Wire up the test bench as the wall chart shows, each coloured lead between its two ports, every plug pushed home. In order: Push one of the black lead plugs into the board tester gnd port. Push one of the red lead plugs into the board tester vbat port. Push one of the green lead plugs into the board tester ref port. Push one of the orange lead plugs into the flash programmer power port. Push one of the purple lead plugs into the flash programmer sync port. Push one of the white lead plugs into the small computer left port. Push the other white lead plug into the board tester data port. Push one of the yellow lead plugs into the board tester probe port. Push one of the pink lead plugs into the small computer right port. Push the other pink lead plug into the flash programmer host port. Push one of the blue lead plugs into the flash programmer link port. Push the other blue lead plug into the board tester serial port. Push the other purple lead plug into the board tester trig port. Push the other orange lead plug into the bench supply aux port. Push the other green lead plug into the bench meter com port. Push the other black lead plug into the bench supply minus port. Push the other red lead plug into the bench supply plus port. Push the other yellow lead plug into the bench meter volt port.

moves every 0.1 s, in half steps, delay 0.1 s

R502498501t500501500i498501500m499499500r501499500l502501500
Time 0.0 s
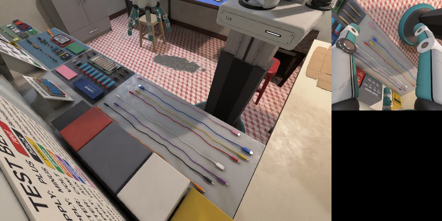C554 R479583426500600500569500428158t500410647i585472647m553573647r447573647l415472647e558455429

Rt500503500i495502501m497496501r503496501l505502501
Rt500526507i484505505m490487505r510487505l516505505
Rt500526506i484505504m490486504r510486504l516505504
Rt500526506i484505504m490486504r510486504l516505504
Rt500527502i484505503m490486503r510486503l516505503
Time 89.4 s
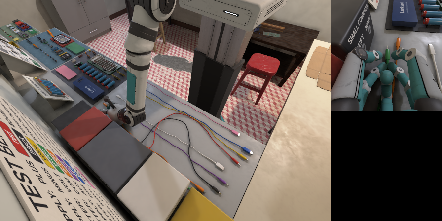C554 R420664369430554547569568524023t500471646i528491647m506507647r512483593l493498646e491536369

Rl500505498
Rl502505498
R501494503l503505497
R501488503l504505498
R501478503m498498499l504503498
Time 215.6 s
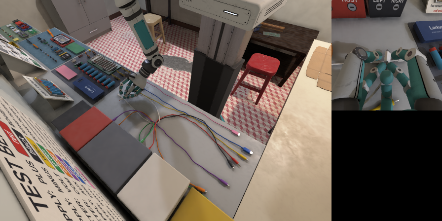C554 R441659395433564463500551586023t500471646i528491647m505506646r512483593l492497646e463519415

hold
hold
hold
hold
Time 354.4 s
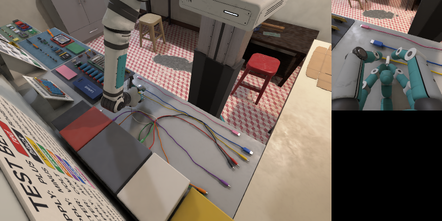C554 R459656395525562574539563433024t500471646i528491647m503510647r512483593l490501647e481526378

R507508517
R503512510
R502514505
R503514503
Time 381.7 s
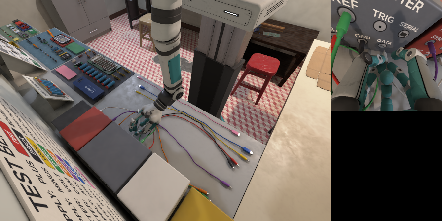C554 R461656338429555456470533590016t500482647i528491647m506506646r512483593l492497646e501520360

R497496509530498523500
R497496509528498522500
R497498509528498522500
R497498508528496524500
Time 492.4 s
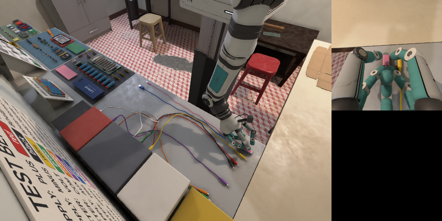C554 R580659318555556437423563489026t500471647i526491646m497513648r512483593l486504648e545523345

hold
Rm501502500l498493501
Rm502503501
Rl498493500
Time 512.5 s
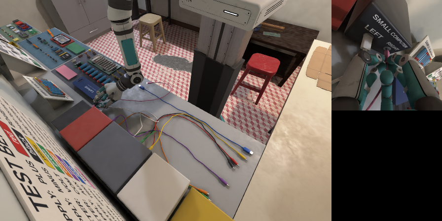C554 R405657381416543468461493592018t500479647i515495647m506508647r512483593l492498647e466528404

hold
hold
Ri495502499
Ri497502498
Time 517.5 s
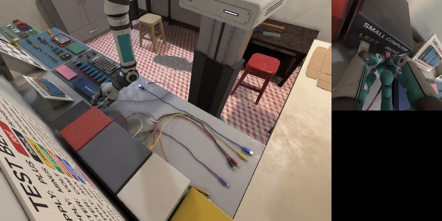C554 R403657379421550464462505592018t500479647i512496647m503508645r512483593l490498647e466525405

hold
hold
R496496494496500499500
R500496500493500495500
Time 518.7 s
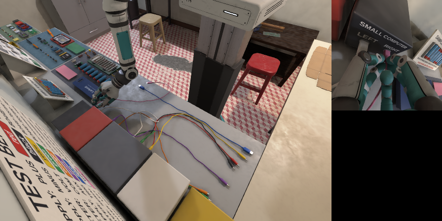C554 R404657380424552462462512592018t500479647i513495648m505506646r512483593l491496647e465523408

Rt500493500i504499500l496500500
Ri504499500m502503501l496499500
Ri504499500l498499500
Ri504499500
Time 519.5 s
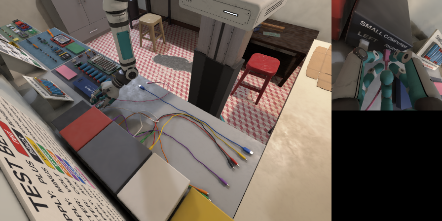C554 R404657380424552462462512592026t500471647i522493647m508511646r512483593l486495647e465523408

Ri504499499
Ri504499500
hold
hold
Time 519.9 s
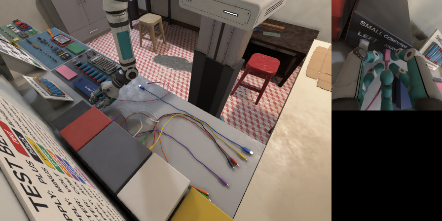C554 R404657380424552462462512592026t500471647i526491646m508511646r512483593l486495647e465523408

R503496503498500499500
R505494504497500497500
R508488507493500491500
R512484508489502488500
R516480514485502482500
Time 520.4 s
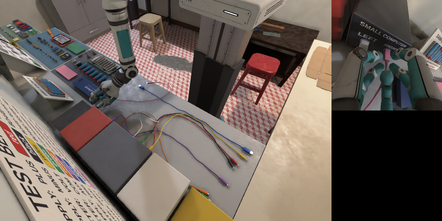C554 R405656381425554460463516592026t500471647i527491646m508511646r512483593l486495647e464521409

R518478517480504478500
R519474519477504475500
R520470522478504473500
R525466526478506473500
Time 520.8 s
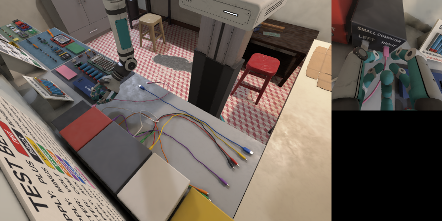C554 R408652384433559455469533589026t500471647i527491646m508511646r512483593l486495647e463514415

R531464532477510475500
R539462541478514478500
R545462547480520478500
R552464556482524483500
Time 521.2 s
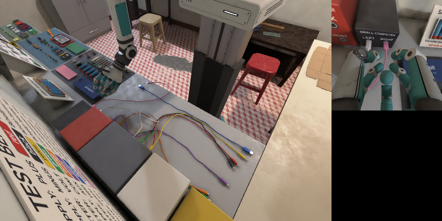C554 R415644390441563450484552584026t500471647i527491646m508511646r512483593l486495647e463504423

R558470565488528487500
R560480572490530492500
R560490576493530495500
R563498581498530499500
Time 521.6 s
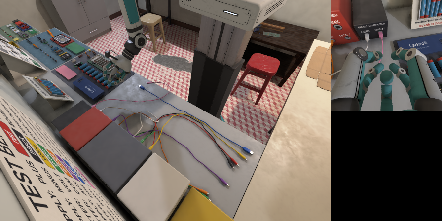C554 R426638404438564455506561579026t500471647i527491646m508511646r512483593l486495647e464496432

R564502584500530500500
R564506584500530500500
R562506583500530500500
R557504573500526500500
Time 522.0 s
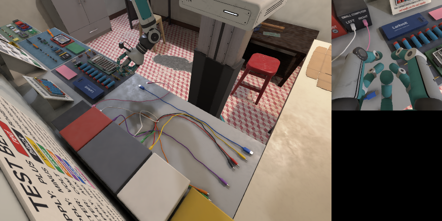C554 R439639422430564469524562574026t500471647i527491646m508511646r512483593l486495647e464499444

R547502561500522500500
R534502543502516501500
R522502527502510501500
R511500512
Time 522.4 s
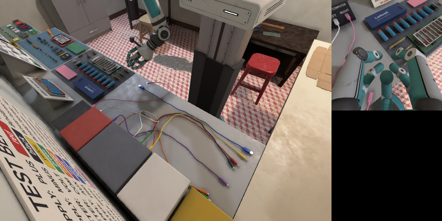C554 R449639436426564481536562570026t500471647i527491646m508511646r512483593l486495647e466502456

R505500504500502500500
hold
hold
hold
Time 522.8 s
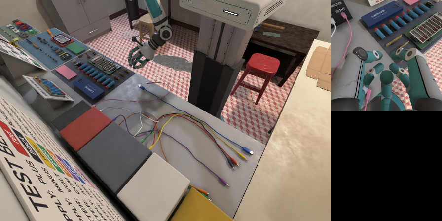C554 R450640438425564483537562569026t500471647i527491646m508511646r512483593l486495647e466503458

R500498500
Rm499499500l502501500
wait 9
B500504500
B498514500
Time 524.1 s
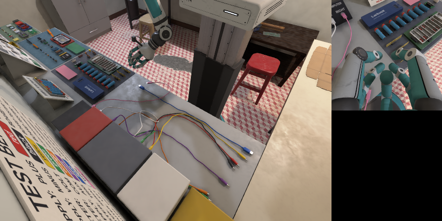C554 R450640438425564483537562569026t500471647i527491646m507510646r512483593l488496647e466503458

B496528499
B495541499
B495549499
B494552500
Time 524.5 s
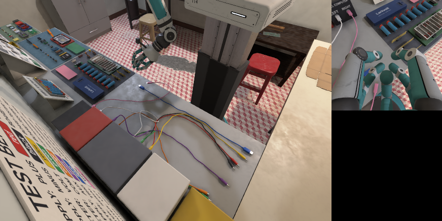C554 R458640432425564483538562569026t500471647i527491646m507510646r512483593l488496647e474503451

B494550500
B495544499
B496532499
B498518500
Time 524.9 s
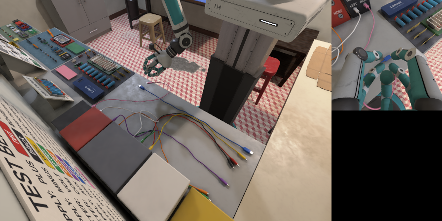C554 R475640417425564483537562569026t500471647i527491646m507510646r512483593l488496647e491503438

hold
hold
hold
hold
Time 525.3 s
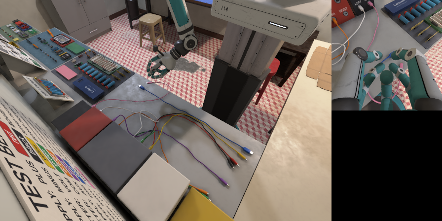C554 R478640415425564483538562569026t500471647i527491646m507510646r512483593l488496647e494503435

hold
R504506506500502500500
R503518516500504500500
R504534527499508502500
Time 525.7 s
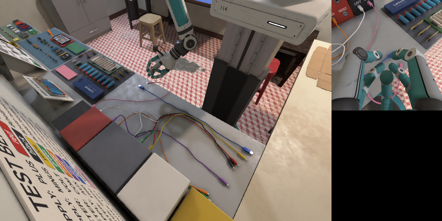C554 R478640415425564483538562569026t500471647i527491646m507510646r512483593l488496647e494504435

R504546537499512502500
R505552540499514502500
R505550540501514503500
R504538531502510501500
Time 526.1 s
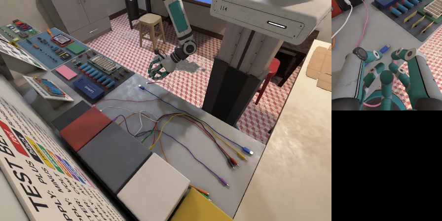C554 R478650423423563489542563565026t500471647i527491646m507510646r512483593l488496647e495514442

R504524518500506500500
R503512510
hold
hold
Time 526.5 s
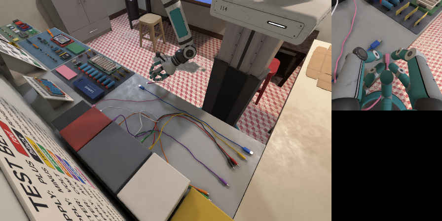C554 R479656428422563493545563563026t500471647i527491646m507510646r512483593l488496647e496521446

hold
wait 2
R501498498
hold
hold
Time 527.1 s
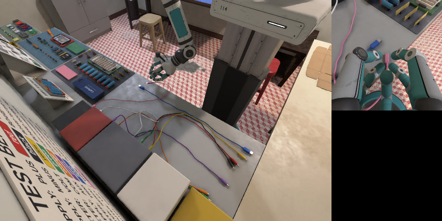C554 R479656428422563493545563563026t500471647i527491646m507510646r512483593l488496647e496521445

hold
R498512499501500503500
R496524499501500504500
R494532500501500504500
R491532501501500504500
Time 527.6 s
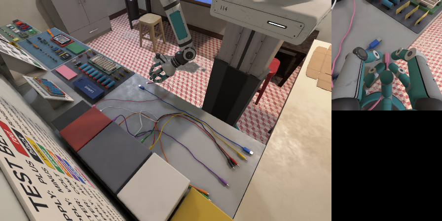C554 R478658427422562493545564563026t500471647i527491646m507510646r512483593l488496647e496524445

R490526499
R492516497
R496508499
R500506500
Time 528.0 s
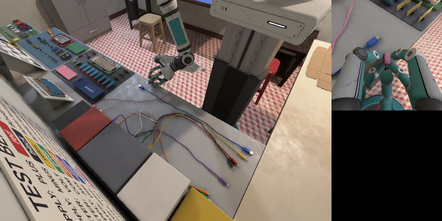C554 R476664427420560493543564563025t500471647i527491646m507509646r512483593l490496647e496530444

Rm499502501l496502500
Rm497504501l494504501
hold
R500502500m497505502l493504503
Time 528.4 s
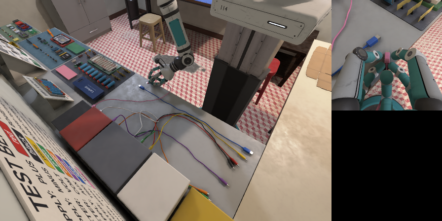C554 R476665427420560493543564563024t500471647i527491646m508507645r512483593l490494645e496531444

Rm497506502l494504502
Rm494500499l502506499
Rm494500499
hold
Rm494500499l500505500
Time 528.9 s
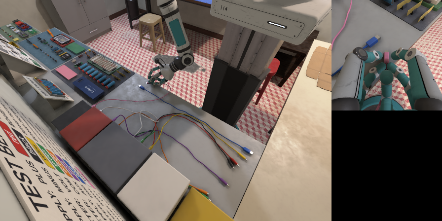C554 R476665427420560493543564563022t500471647i527491646m505505645r512483593l492496645e496531444

hold
Rl500506500
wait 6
R502500501
R502498501
R502494501
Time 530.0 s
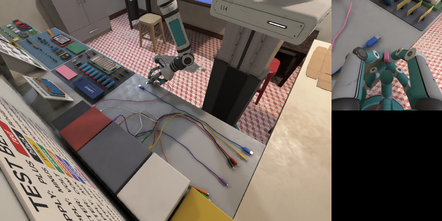C554 R476664427420560493543564563022t500471647i527491646m505505645r512483593l493496645e496530444

R502490501
R502482501m495499498l502504499
R501476498m496498498
R501476498m495499499l502504499
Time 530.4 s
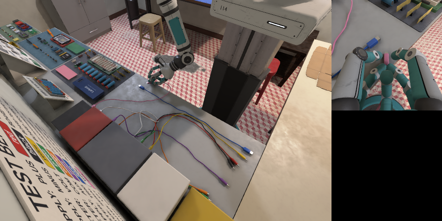C554 R476662428420560493543564563023t500471647i527491646m502508646r512483593l490500646e496528444

R500480500l502505499
hold
R502496501m496498498
hold
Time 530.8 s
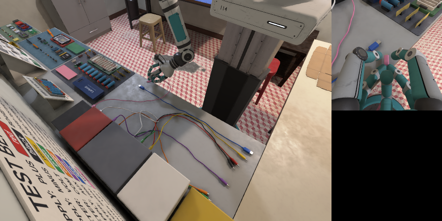C554 R476659427421560493543564563024t500471647i527491646m500510647r512483593l489502647e496525444

hold
hold
hold
hold
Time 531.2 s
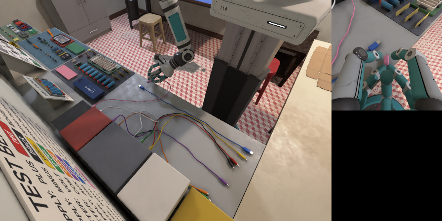C554 R476659428420560493543564563025t500471647i527491646m500511647r512483593l489503647e496525444

hold
hold
R499498497499496502500
R494496494499490502500
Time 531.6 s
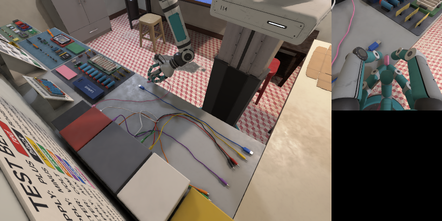C554 R476659428420560493543564563025t500471647i527491646m500511647r512483593l489503647e496525444

R488494492499482502500
R482490490499474502500
R479492488499470504500
R477494486498468506500
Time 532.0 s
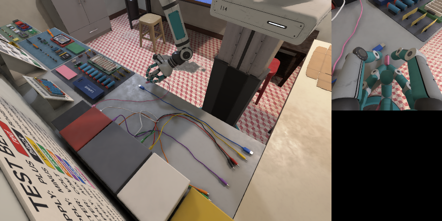C554 R473658426421559483534565568025t500471647i527491646m500511647r512483593l489503647e497523448

R477496486496466505500
R477498488496466507500
R477500488496468507500
R479500487496470507500
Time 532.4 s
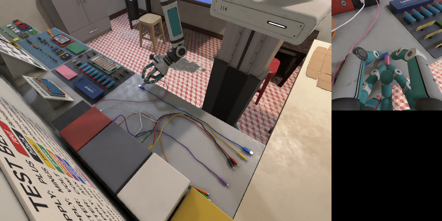C554 R468657422425555464514567572025t500471647i527491646m500511647r512483593l489503647e500522453

R484500490496476505500
R491500495499484504500
hold
R501498498500498500500
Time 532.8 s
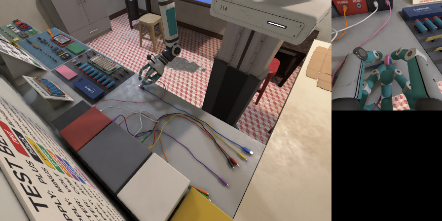C554 R464657420431551450499569572025t500471647i527491646m500511647r512483593l489503647e501524455

hold
hold
hold
R501500496501500498500
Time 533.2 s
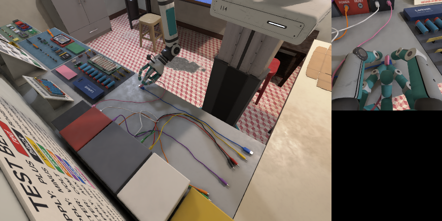C554 R464657420431551449498569572025t500471647i527491646m500511647r512483593l489503647e501524455

R500502494504500495500
R501504492505500491500
R500504494505500491500
R501504496504500493500
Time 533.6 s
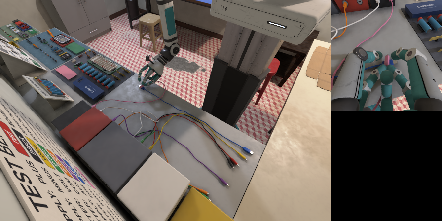C554 R464658419434556450501568574025t500471647i527491646m500511647r512483593l489503647e500522453

R501504498504500495500
hold
hold
Rm496498498
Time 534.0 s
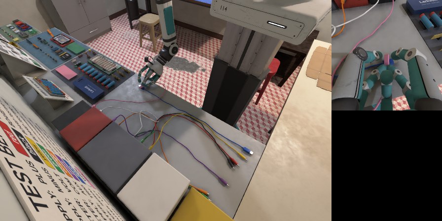C554 R464659418435559451503566575025t500471647i527491646m500511647r512483593l489503647e499521452

hold
Rm507499501l498494501
Rm507499501
Rl498494501
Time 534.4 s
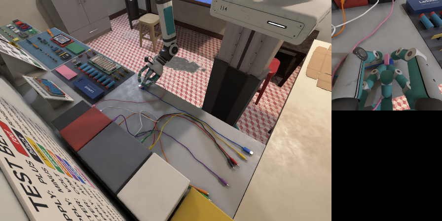C554 R464659418435559451503566575024t500471647i527491646m502510647r512483593l489500648e499521452

Rm505501500l498496500
Rm503502500l497498500
hold
Rm501502500l499500499
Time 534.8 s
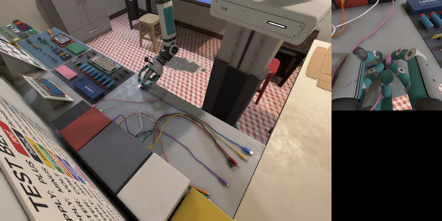C554 R464659418435559451503566575026t500471647i527491646m508511648r512483593l486496648e499521452

Rm500501499l501500499
hold
Rm500500499
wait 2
R504500499499506502500
R506500500501512503500
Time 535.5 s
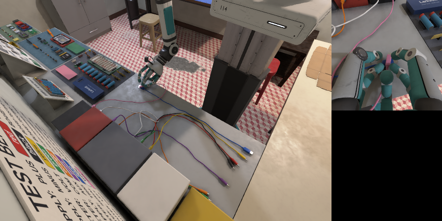C554 R464659419435559452504566575027t500471647i527491646m508512646r512483593l486495647e499521452

R508504501501516503500
R506508502499514502500
R504510499499508502500
R501508498
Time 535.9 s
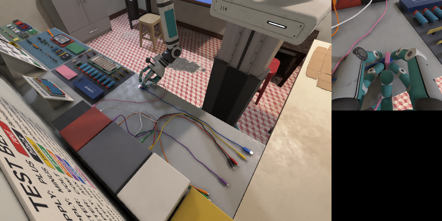C554 R465661419430558458510566574027t500471647i527491646m508512646r512483593l486495647e499523451

R499506497
R499502497
R501500498
hold
